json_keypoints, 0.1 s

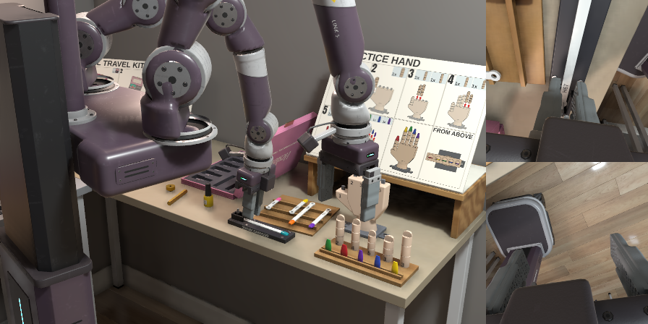R 284 -385 1012, 0 0 -100, 0 -100 0, 94. L 367 -2 823, -3 14 -99, -97 -25 0, 16. Base. Camera -478 -1083 1494, 56 74 -37, 80 -61 -1
{"right": {"points": [284.1, -385.1, 1131.8, 283.9, -327.8, 1011.9, 283.9, -441.8, 1011.6]}, "left": {"points": [370.4, -19.1, 942.2, 349.2, -6.9, 823.3, 383.9, 2.2, 823.5]}, "base": [0.0, 0.0, 0.000]}

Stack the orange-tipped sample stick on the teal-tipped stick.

{"right": {"points": [283.8, -384.8, 1131.9, 283.6, -327.7, 1012.0, 283.6, -441.7, 1011.8]}, "left": {"points": [381.2, -31.9, 955.5, 361.8, -16.7, 836.7, 397.5, -12.8, 836.8]}, "base": [-0.1, 0.0, 0.000]}
